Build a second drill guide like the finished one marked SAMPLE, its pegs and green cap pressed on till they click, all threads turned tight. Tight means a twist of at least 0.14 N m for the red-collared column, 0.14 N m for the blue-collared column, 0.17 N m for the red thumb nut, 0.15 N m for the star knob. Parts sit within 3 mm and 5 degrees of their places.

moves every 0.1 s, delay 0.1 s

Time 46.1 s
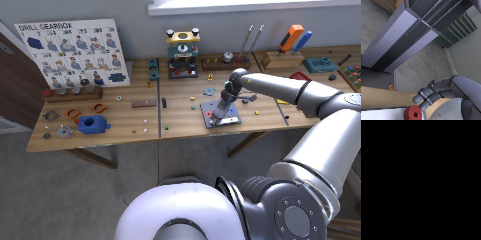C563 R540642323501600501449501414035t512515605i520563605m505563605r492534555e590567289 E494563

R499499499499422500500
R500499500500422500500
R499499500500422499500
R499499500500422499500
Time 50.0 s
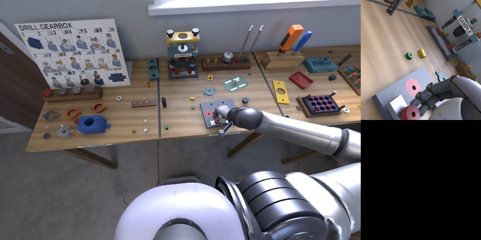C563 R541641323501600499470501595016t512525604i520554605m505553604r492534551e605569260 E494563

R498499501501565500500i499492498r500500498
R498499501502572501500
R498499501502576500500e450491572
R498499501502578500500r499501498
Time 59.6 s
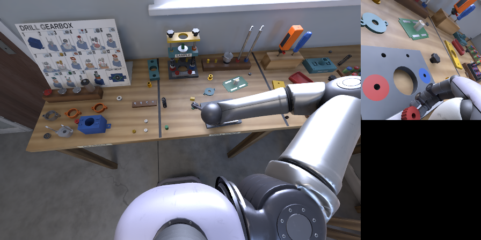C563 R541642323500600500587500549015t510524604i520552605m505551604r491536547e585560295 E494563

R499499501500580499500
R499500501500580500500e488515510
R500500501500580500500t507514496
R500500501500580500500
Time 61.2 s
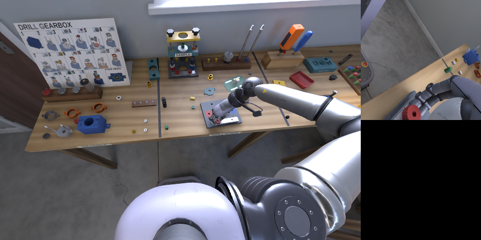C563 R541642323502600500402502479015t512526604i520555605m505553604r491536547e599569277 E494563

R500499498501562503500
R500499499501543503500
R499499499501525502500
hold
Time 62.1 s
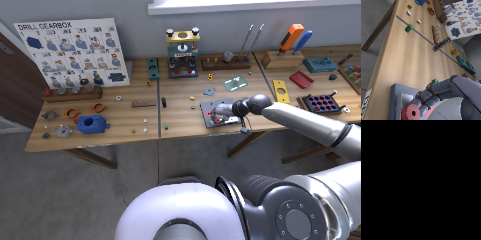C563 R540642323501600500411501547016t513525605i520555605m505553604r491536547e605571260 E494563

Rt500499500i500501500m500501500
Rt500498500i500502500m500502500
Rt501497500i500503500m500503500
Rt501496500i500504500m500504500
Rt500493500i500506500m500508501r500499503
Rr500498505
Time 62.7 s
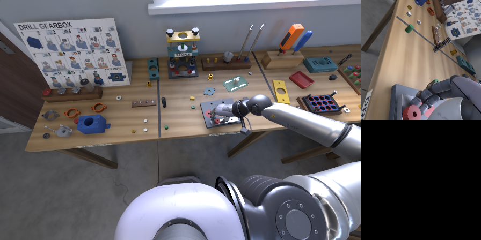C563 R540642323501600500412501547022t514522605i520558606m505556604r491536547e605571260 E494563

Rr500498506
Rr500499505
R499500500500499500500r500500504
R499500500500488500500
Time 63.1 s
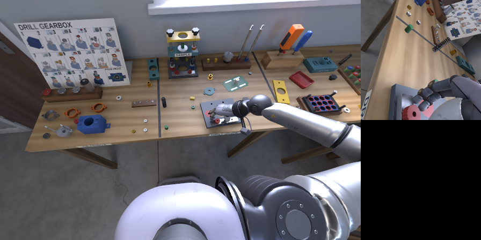C563 R540642323501600500412500547033t513516605i520563606m505562605r491534553e605571260 E494563

R499500500500474500500
R499500500500455500500
R499499500500439500500
R498499500500428500500
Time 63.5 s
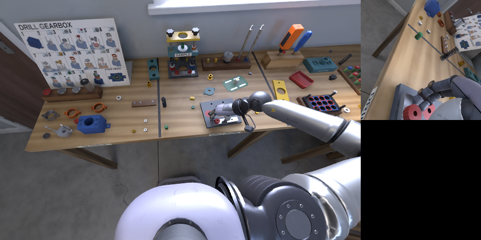C563 R541642323501600500403501526034t513516605i520563606m505563605r491534555e604570265 E494563

R498499500500423501500
R498499500499421501500i500499500e466497558
R498499500499421501500
R498499500499421501500
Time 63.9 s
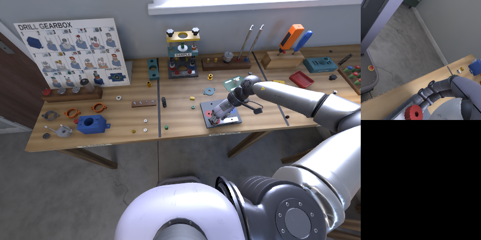C563 R541642323501600501414501449034t513516605i520563605m505563605r491534555e596568281 E494563

R498498500499421500500
R499498500499421500500
R499499500500422499500
R499499500500422499500
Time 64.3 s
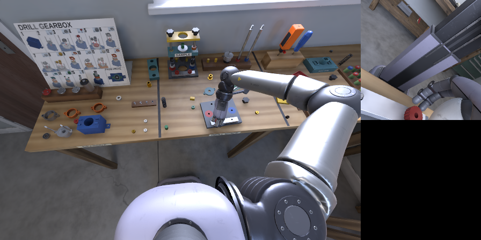C563 R541642323500600500484500401033t513516605i520562605m505563605r491534555e584567296 E494563

R499499499500422499500
R499498499499422499500e485492510
R499499499499422499500
R499499500499422500500
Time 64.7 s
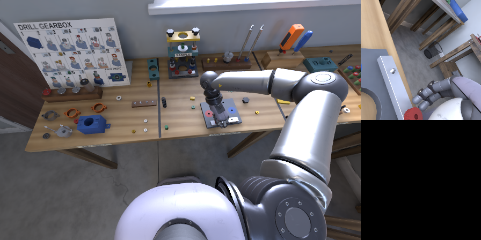C563 R541642323500600501564500423033t513516605i520562605m505563605r491534555e576564302 E494563

R499499500500422500500
R499499499500421500500
R499499499500421499500
R498499499500421499500
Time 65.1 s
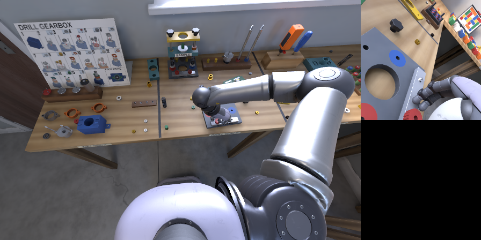C563 R541642323500600500600500499033t513516605i520562605m505563605r491534555e577560301 E494563

R498499499500422499500e535490466
R498498499500422500500
R498498498500422500500
R498498498500423499500e550508431
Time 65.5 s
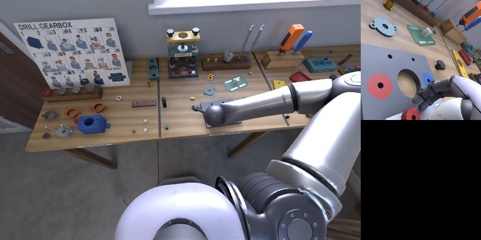C563 R541642323500600500566501575033t513516605i520562605m505563605r491534555e587556291 E494563

R497499498501425499500
R496499499501430500500
R495499500502438501500
R496499501502455501500
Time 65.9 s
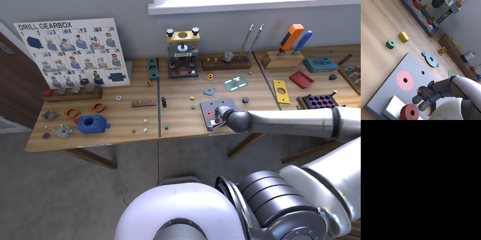C563 R541642323501600498490502600033t513516605i520562605m505563605r491534555e600557271 E494563

R498499501501474500500
R500499500501488500500
R500499500500496500500
hold
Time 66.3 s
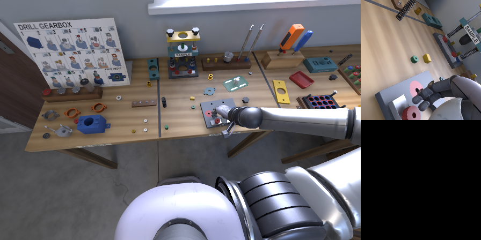C563 R540642323500600500453500588033t513516605i520562605m505563605r491534555e600552268 E494563

hold
Rt500501500i500499500m500499500
Rt500505500i500495500m500491500
Ri500495500m500490500
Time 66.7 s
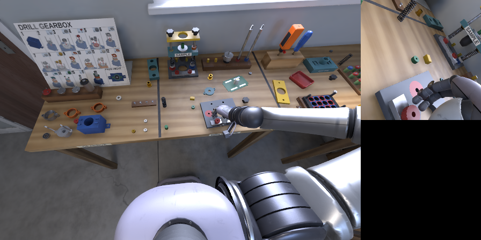C563 R541641323500600500452500588033t513517605i520562605m505562605r491534555e600552268 E494563

Rt499505500i500494500m500495500
Rt499504500i500494500m500496500
Rt500504500
Rt500504500i500499500m500498500
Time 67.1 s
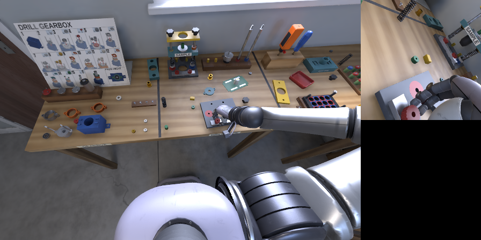C563 R541641323500600500452500588020t512522605i520555606m505554605r491534555e600552268 E494563

Rt500503499i499497499m500499499
Rt501508497i499495498m500497498r500500498
Rt501512496i499492497m500495497
Ri499492498m500495498r500500497
R498499499500509500500
R498499499500522500500r500500498
R498498499500539500500i499492498r500500498
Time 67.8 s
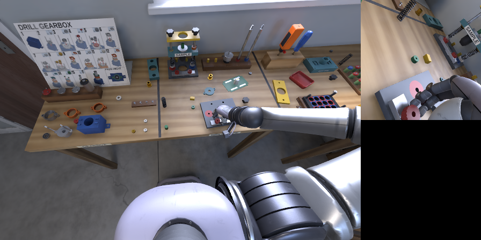C563 R541642323500600500454500589016t513524604i520554605m505552604r491534553e600552268 E494563

R499498500500553500500r500500498
R499498500500564500500
R498499500501571500500r500501498
R497499501502575500500
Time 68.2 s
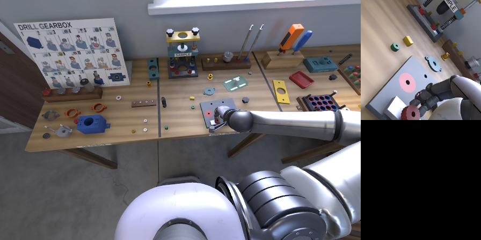C563 R541641323500600499502501600015t511525604i520554605m505551604r491534550e599558273 E494563

R497499501502577500500
R498499501502578499500t505512497i499494498m500497499r500501498
R498499500501579499500
R498498501500579499500e469515529
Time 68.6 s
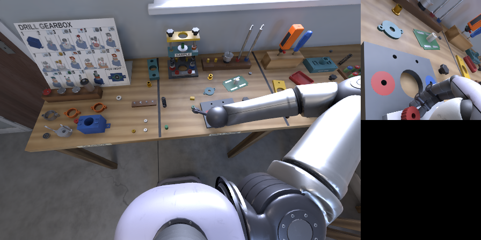C563 R541642323499600500575501566015t509523604i520552605m505551604r491535549e585557294 E494563

R498498501500579499500
R498499501500579500500
R498499502500580500500t507513496
R499499502500580500500
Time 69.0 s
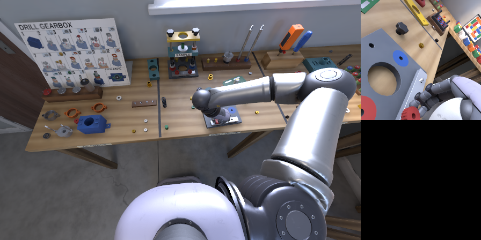C563 R541642323500600500599500487015t510524604i520552605m505551604r491536547e576561302 E494563

R500499502500580500500
R500499502500580500500
R501499502500580500500t507512497e521510485
R501499502500580500500
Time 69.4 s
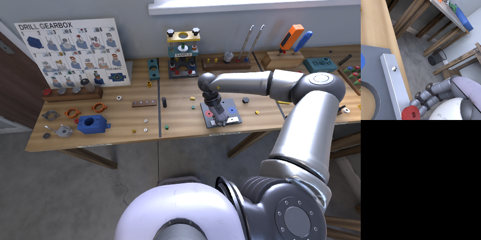C563 R540642322500600500554500416015t511524604i520553605m505551604r491536547e577565301 E494563

R502499502500580500500
R502499501500580500500
R502499501501580500500
R502499501501580500500
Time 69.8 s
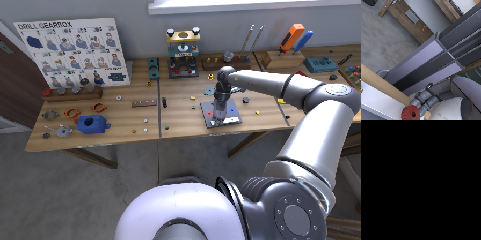C563 R540642323500600500472500404015t512524604i520553605m505551604r491536547e585567294 E494563

R502499500500580500500
R502499499500580501500
R502499499501580501500
R502499499501577501500
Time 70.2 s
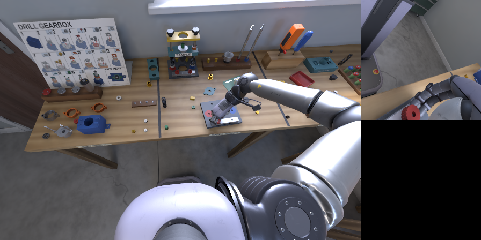C563 R540642323502600500409501459015t512525604i520554605m505551604r491536547e597568279 E494563

R501499498501568502500
R500499498501553502500t506510497i498491497
R499499498501533502500
R498499499501517502500
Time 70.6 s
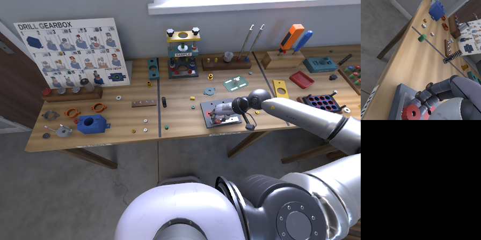C563 R541642323502600499406502533015t513526604i520555605m505552605r491536547e604570263 E494563

R498499499501507501500
hold
hold
hold
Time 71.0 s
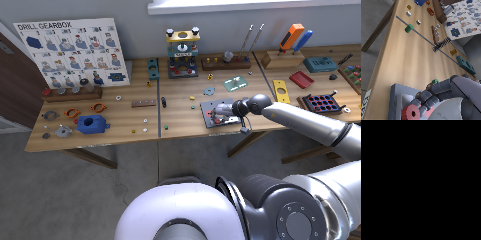C563 R540642323500600499411501547015t513525604i520554605m505551604r491536547e604571261 E494563

R499498498
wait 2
Rt502507499i499495499m500498500
Rt500501500i500499500m500499500
Rt500499500i500501500m500501500
Rt501498500i500502500m500503500
Rt501497500i500504500m500504500
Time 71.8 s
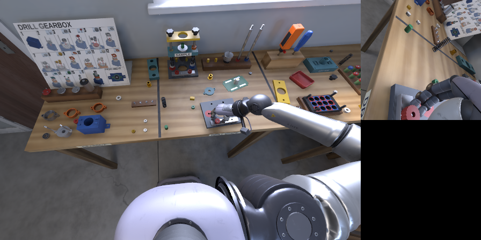C563 R540641323500600499412501547018t512523604i520555606m505552605r491536547e605571260 E494563

Rt501494500i500506500m500508500r500499501
Rt500494500m500509500r500499504
Ri500504500m500507500r500498505
Rm500503500r500499505
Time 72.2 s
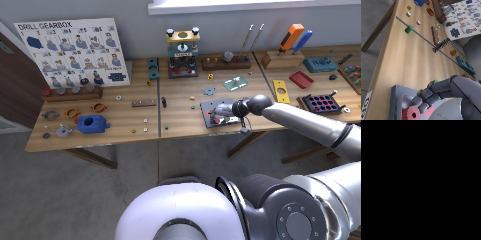C563 R540641323500600500412500547029t513518604i520561605m505560605r491535548e605571260 E494563

Rr500499504
R499500500500495500500r500500503
R499500500500482500500
R499500500500465500500
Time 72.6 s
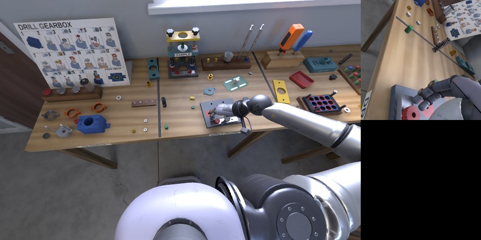C563 R540641323500600500411500546034t513516604i520563605m505563605r491534554e605571260 E494563

R499500500500446500500
R499499501500433500500
R498499501500426501500e475496556
R497499501500423501500
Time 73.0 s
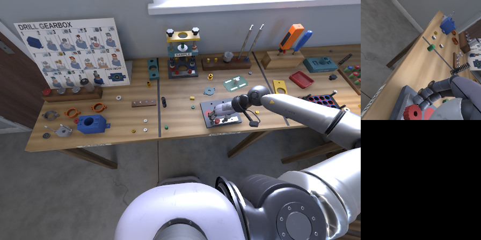C563 R541642323501600500400501499034t513516604i520563605m505563605r491534555e601568270 E494563

R497499500500422501500
R498499499500421501500
R498499499499421500500e462500545
R499499499499422500500
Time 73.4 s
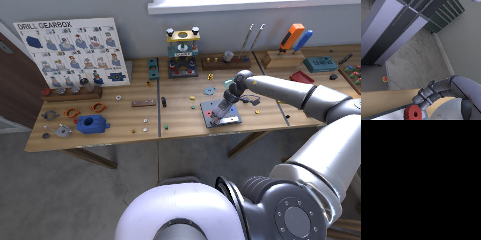C563 R540641323500600501434501425034t513516604i520563605m505563605r491534555e591567287 E494563

R499499500499422499500
R499499500499422500500
R499498500500422499500
R499498500500422499500
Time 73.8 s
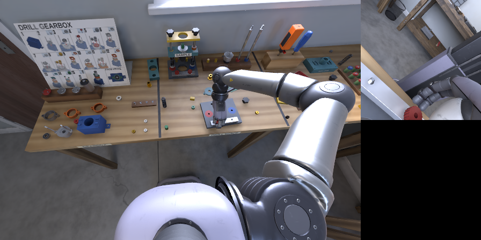C563 R540642323500600500514500401034t513516604i520563605m505563605r491534555e580567299 E494563

R499498499500422499500
R499499499499422499500
R499499499499423500500
R499499500500423500500e509488492
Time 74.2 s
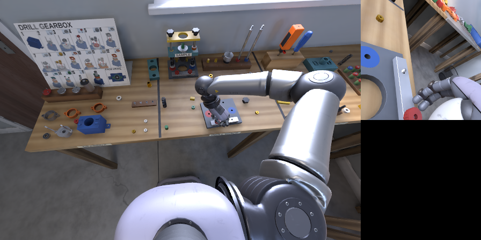C563 R541642323500600500585500447034t513516604i520563605m505563605r491534555e575563302 E494563

R499499499500423500500
R499499499500422499500
R498499499500422499500
R498499499500425499500
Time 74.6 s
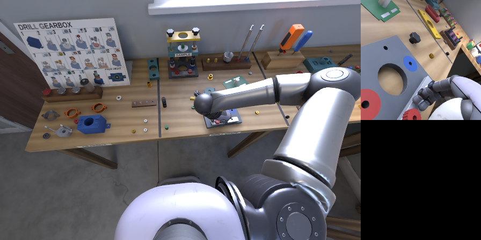C563 R541642323500600500596500528034t513516604i520563605m505563605r491534555e579559299 E494563

R497498498500434500500e539496459
R497498498500448500500
R497498499501468500500
R498499500
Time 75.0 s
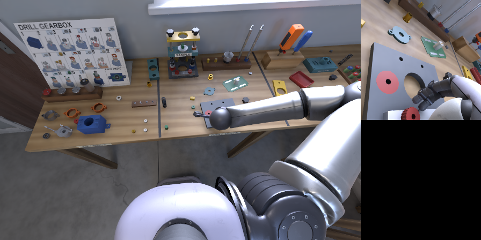C563 R541642323500600499551501586034t513516604i520563605m505563605r491534555e590556288 E494563

hold
R499500500500498500500
hold
hold
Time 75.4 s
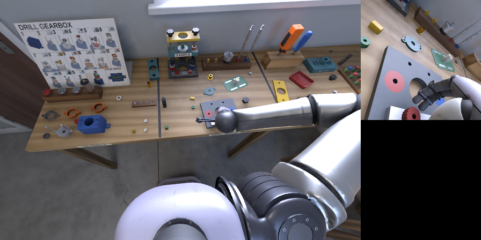C563 R540642323500600500539500592034t513516604i520563605m505563605r491534555e593557284 E494563

hold
Rt500506500i500493500m500494500
Rt500501500i500498500m500499500
Rt500507499i500496499m500497499
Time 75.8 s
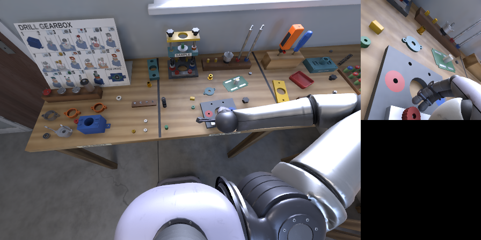C563 R540642323500600500538500592029t513518604i520560606m505560605r491534555e593557284 E494563

Rt499504500i500494500m500495500
Ri500495500m500496500
Rt500502500i500496500m500496500
Rt500499500i500499500m500498500
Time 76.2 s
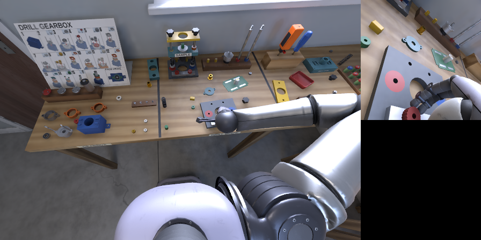C563 R540642323500600500538500592020t513522604i520555605m505556605r491534555e593557284 E494563

Rt501506499i499496499m500498499
Rt501510498i499495499m500497499r500500497
Rt501508498m500498499
R500499500500505499500i500495499m500497500
R500499500500517499500t500509498i500494498m500497499r500500498
R500499500500533500500t500511497i499493498m500496499r500500498
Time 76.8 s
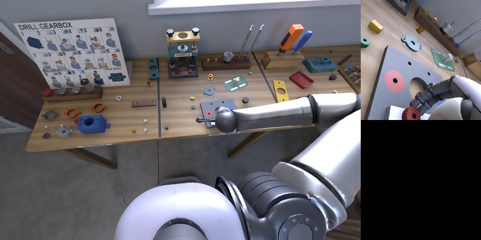C563 R540642323500600500541500591018t513523604i520554605m505554605r491534552e592557285 E494563

R500499500500549500500t501512497r500500498
R500499500500561500500t502514496i498493498m500497499r500501498
R499499500500568499500t503515496i499493498m500496499r500501498e467511533
R499499500500571499500t504518495i499492498r500501498
